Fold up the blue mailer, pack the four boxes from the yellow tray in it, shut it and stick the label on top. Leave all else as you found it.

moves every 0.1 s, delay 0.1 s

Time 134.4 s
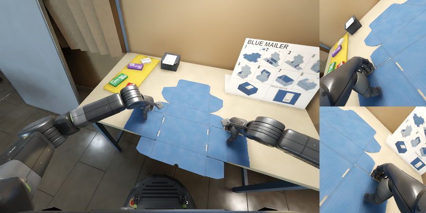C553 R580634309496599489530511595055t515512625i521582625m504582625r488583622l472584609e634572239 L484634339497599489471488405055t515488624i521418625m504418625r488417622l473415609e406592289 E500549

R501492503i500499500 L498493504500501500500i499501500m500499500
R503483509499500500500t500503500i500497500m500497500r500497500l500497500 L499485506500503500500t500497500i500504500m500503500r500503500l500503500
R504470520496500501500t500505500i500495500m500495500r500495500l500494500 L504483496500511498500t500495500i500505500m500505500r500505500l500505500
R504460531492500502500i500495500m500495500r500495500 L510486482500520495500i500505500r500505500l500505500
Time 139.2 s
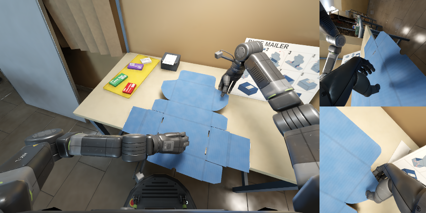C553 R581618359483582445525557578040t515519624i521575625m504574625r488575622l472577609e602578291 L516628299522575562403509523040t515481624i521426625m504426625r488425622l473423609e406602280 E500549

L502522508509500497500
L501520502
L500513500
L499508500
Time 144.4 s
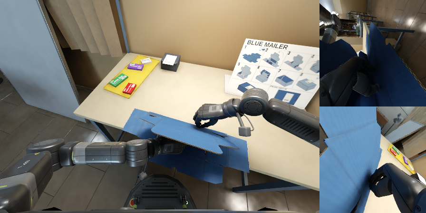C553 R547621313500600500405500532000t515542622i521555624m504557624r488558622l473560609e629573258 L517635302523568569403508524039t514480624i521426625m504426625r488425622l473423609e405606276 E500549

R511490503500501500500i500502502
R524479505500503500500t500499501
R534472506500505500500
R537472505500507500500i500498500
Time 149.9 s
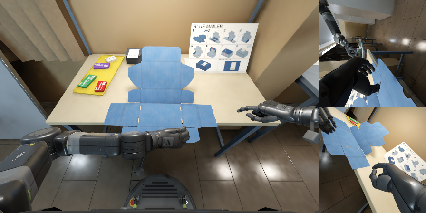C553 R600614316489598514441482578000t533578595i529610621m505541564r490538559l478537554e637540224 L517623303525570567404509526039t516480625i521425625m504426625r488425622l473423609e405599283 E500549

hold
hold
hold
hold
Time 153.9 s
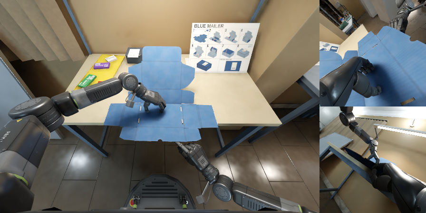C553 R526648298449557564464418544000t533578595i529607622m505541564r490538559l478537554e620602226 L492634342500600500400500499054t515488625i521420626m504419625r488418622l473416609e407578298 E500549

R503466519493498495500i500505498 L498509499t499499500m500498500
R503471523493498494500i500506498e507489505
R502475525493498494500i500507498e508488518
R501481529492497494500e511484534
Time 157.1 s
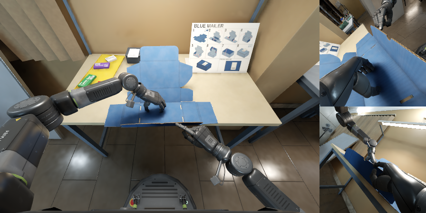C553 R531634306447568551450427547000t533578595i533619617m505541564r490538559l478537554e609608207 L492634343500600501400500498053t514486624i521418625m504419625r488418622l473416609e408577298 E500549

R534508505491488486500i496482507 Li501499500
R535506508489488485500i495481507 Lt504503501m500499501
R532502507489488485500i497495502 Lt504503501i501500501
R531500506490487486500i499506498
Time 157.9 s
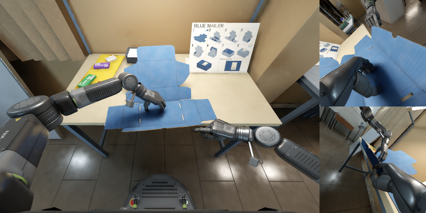C553 R555637309464592518416460537000t533578595i529609621m505541564r490538559l478537554e631584228 L492634342500600501400500498054t515488625i521419626m504419625r488418622l473416609e407577298 E500549

R511497531495490491500 Lt503501500m500498500
R503492535497492492500
R494486535497495492500
R488483533497497492500 Li499499500
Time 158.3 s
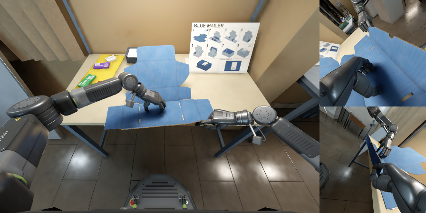C553 R560636320474596508408472528000t533578595i529610622m505541564r490538559l478537554e628588241 L492634342500600501400500499055t516488625i522419626m504418625r488418622l473416609e407577297 E500549

R480482529498499492500 Lt502501500
R473484524499500494500i500501499 Lm501500501
R467488514500500496500i500503499
R463492505i500504498 Lt502500500
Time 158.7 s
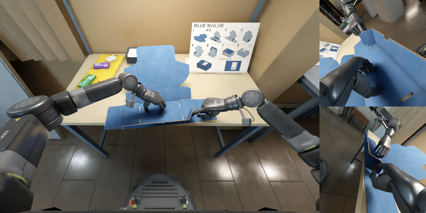C553 R552630331483598505405482527000t533578595i529607622m505541564r490538559l478537554e621592256 L492634342500600500400500499055t516489624i521419625m504418625r488418622l473416609e407577297 E500549

R462498494i500505498
R464502487
R471505481i500504498 Lt501499500m500501500
R478507479
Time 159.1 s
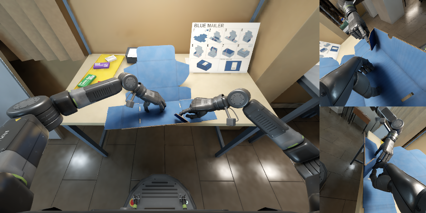C553 R538629328484599505405483527000t533578595i528610621m505541564r490538559l478537554e616596262 L492634342501600501400501498056t516489624i521418625m504418625r488418622l473416609e407577297 E500549

R487506484
R494503492i501501500 Lt500499501
hold
hold
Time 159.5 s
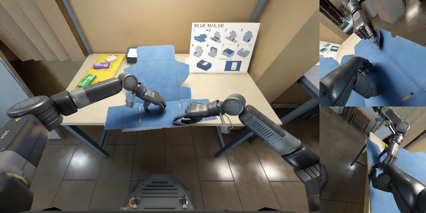C553 R534631323484599505405483527000t533578595i528612620m505541564r490538559l478537554e616597260 L492634342500600500400500498055t516488624i521418625m504418625r488418622l473416609e407577297 E500549

Ri501499501 Lt500499500i500500499
Ri501498501
Lt500497500i500502500
R499501501i501498501 Lt500493500i500504501m500502500
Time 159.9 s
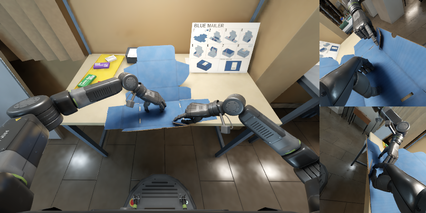C553 R534631323483598505405483527000t533578595i529612621m505541564r490538559l478537554e616597260 L492634342500600501400500498055t516488624i521418625m504418625r488418622l473416609e407577297 E500549

hold
Ri500498501 Lt500494500i500503500
Ri500499500 Lt500495500i500502500
Lt500497500
Ri500499500
R504497508500499500500 Lt500498500i501501500
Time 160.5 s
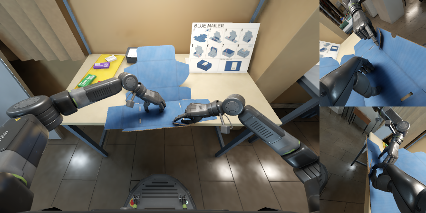C553 R534632323483598505405483527000t533578595i529610621m505541564r490538559l478537554e616598260 L492634342500600500400500498053t515488624i520419625m504420625r488418622l473416609e407577297 E500549

R513493524500495500500 Lm500499500
R525490534500494500500 Lt500499500
R536491532500495500500
R543497522500498501500
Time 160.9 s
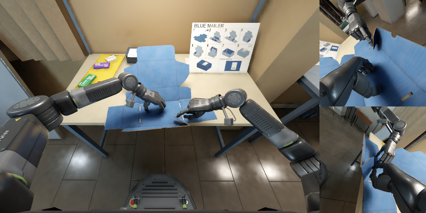C553 R539630331483598504404483522000t533578595i529610621m505541564r490538559l478537554e615596264 L492634342500600500400500498054t516488624i521419625m504419625r488418622l473416609e407577297 E500549

R547503515500500502500
R547508517501501505500
R543511530502502508500
R535513542503503511500
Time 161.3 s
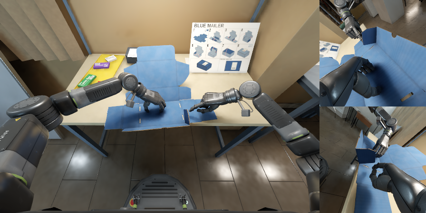C553 R557630339479598504404479521000t533578595i529609621m505541564r490538559l478537554e617594263 L492634342500600500400500498054t516488624i521419625m504419625r488418622l473416609e407577297 E500549

R526513550503505511500
R515513552503508510500
R503513553503511508500
R493512550503511506500
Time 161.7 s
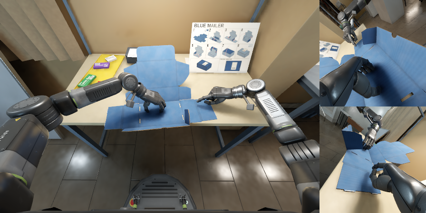C553 R567635357465593510410464526000t533578595i529609621m505541564r490538559l478537554e608596273 L492634342500600500400500498054t516488624i521419625m504419625r488418622l473416609e407577297 E500549

R484511542502508504500
R478508528502505502500
R474503512501501500500e487499509
R479496496501499500500
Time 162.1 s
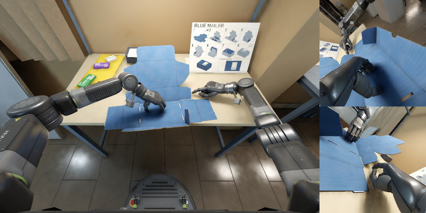C553 R561640374459590516417456535000t533578595i529609621m505541564r490538559l478537554e594596286 L492634342500600500400500498054t516488624i521419625m504419625r488418622l473416609e407577297 E500549

R488487482501497500500
R493484472500496500500i500501500
R489482469500493500500i500501500
R482484472500491500500
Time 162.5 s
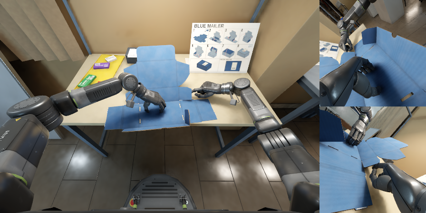C553 R557637369459590516416456531000t533578595i529609622m505541564r490538559l478537554e599598281 L492634342500600500400500498054t516488624i521419625m504419625r488418622l473416609e407577297 E500549

R474487477500491500500
R468490483500493500500
R464493490i501501499
R463498498
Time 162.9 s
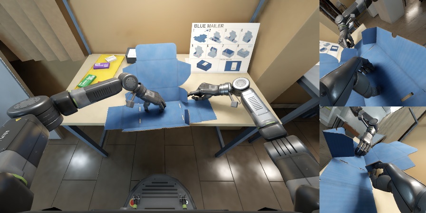C553 R548632359458590511413456522000t533578595i528609622m505541564r490538559l478537554e602600276 L492634342500600500400500498054t516488624i521419625m504419625r488418622l473416609e407577297 E500549

R464504506
R468508512i501503499e481502515
R473512515
R481511513i501502499
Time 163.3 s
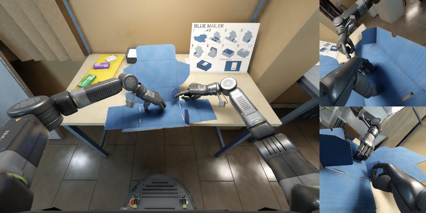C553 R533633361457590511413456521000t533578595i529610621m505541564r490538559l478537554e594602281 L492634342500600500400500498054t516488624i521419625m504419625r488418622l473416609e407577297 E500549

R490507507
hold
hold
Ri499500501
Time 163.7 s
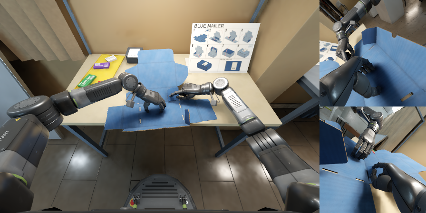C553 R529636364457590511413456521000t533578595i530611620m505541564r490538559l478537554e591602283 L492634342500600500400500498054t516488624i521419625m504419625r488418622l473416609e407577297 E500549

Ri499499501
hold
R500499500
R501499500i499499500
Ri499498501
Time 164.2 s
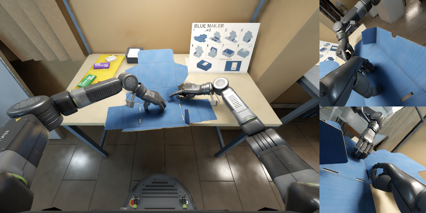C553 R529636364457590511413456521000t533578595i529611621m505541564r490538559l478537554e591602283 L492634342500600500400500498054t516488624i521419625m504419625r488418622l473416609e407577297 E500549

hold
hold
R514490490
R530482483i499499500
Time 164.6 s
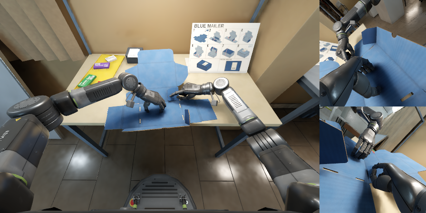C553 R530636364457590511413456521000t533578595i529610621m505541564r490538559l478537554e591602283 L492634342500600500400500498054t516488624i521419625m504419625r488418622l473416609e407577297 E500549

R543484485
R546493491
R548500492499503500500
R547504485500507501500i501501500
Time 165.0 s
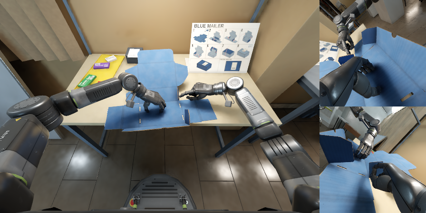C553 R544631359457590511413456521000t533578595i528609622m505541564r490538559l478537554e601600277 L492634342500600500400500498054t516488624i521419625m504419625r488418622l473416609e407577297 E500549

R544505472500511501500e535499455
R542503460501514502500
R540503454501515503500
R537505451502515504500
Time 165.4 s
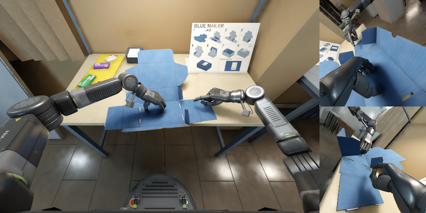C553 R563632350458589517417455533000t533578595i529610621m505541564r490538559l478537554e614600261 L492634342500600500400500498054t516488624i521419625m504419625r488418622l473416609e407577297 E500549

R531510451503513506500e524488432
R524515451505512508500e513493434
R520522454506511509500
R517528458505510508500
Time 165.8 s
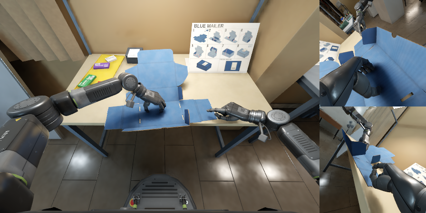C553 R576636331455584530429446546000t533578595i529610622m505541564r490538559l478537554e624596234 L492634342500600500400500498054t516488624i521419625m504419625r488418622l473416609e407577297 E500549

R511536473503507506500
R502541490
R494530510
R490521522e493511523
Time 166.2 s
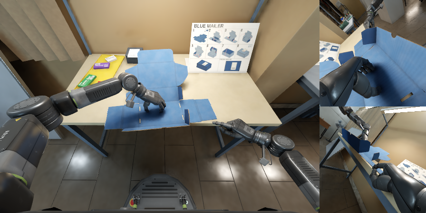C553 R581646321451578540439437548000t533578595i529610621m505541564r490538559l478537554e617604220 L492634343500600501400500498054t515488624i521419625m504419625r488418622l473416609e407578298 E500549

R490511523e500503522
R501503504499500500500e500500498 L501503506499500500500 B500500500
R504505497
Rr500500503 Li499500500
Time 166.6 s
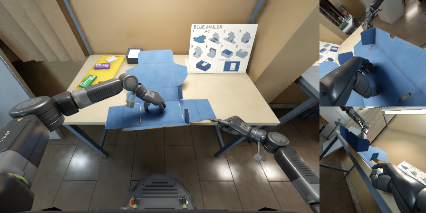C553 R580646326454577544438437547000t533578595i529610621m505541564r490538556l478537554e617605223 L492634343500600500400500498054t515488624i522420625m504419625r488418622l473416609e408578300 E500549

Rr500499502
hold
R499500501 L499502500
R499487499 L499501501
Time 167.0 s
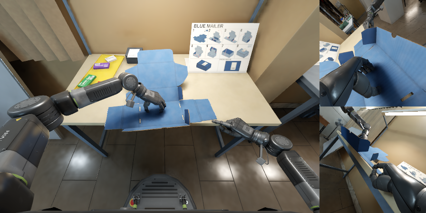C553 R581646323454577544438436546000t533578595i529610621m505541564r490538560l478537554e616605219 L492634343500600500400500498054t516488624i521420625m504419625r488418622l473416609e407577298 E500549

R496474504497499500500 L499499501
R488471523493498497500r500500499
R481478542489497494500
R478484553488497492500 Lt499501500i500499500
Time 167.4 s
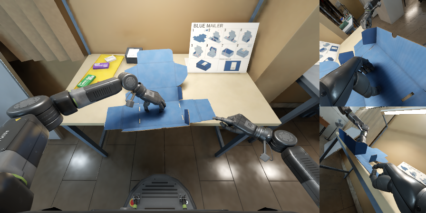C553 R579639325454579540437439548000t533578595i529610621m505541564r490538560l478537554e620600222 L491634342500600500400500498053t516487624i521420625m504419625r488418622l473416609e407577297 E500549

R478488555488498490500r500500499e499493567
R477493553489498489500
R476497551490498488500
R476501548491498488500
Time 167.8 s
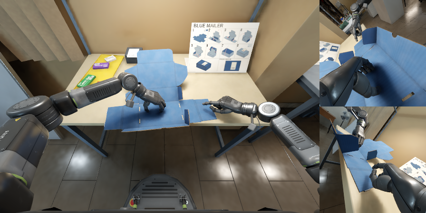C553 R569635348465591522427458555000t533578595i529610621m505541564r490538559l478537554e619596254 L491634342500600500400500498054t515488624i521419625m504419625r488418622l473416609e407577297 E500549

R477504544492498489500
R482511531494499491500
R489515515497500494500
R496514499499501497500
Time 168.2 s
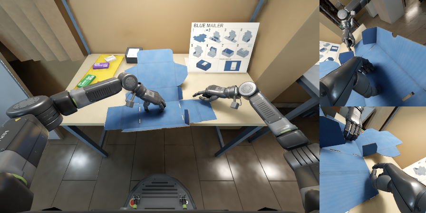C553 R563637362476596513422473556000t533578595i529610621m505541564r490538559l478537554e611596269 L492634342500600500400500498054t515488624i521419625m504419625r488418622l473416609e407577297 E500549

R501508488500503499500
R502503482500504500500
R503502480500505500500i500498500
R502501480500504499500
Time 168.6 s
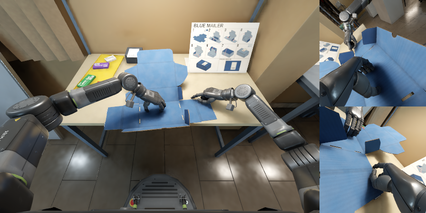C553 R562641360479597512423476559000t533578595i529613620m505541564r490538559l478537554e612597267 L492634342500600500400500498054t515488624i521419625m504419625r488418622l473416609e407577297 E500549

R503500479500504499500i500496501
R502500479500505500500
R502500481500504500500i501495502
R501500488
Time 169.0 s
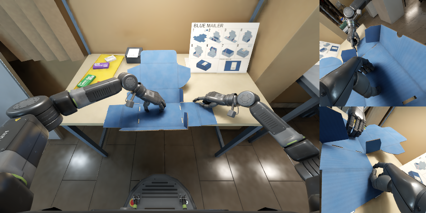C553 R563641352480597514427476564000t533578595i529613620m505541564r490538559l478537554e617596259 L492634342500600500400500498054t515488624i521419625m504419625r488418622l473416609e407577297 E500549

Ri501495502
R499500498499500499500i500494502
Ri500494503
Ri500493503
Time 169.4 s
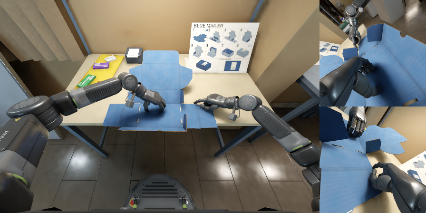C553 R564641350480597514428476565000t533578595i529612620m505541564r490538559l478537554e619595257 L492634342500600500400500498054t515488624i521419625m504419625r488418622l473416609e407577297 E500549

Ri500493503
Ri500492503
hold
L499499498
hold
Ri499492502
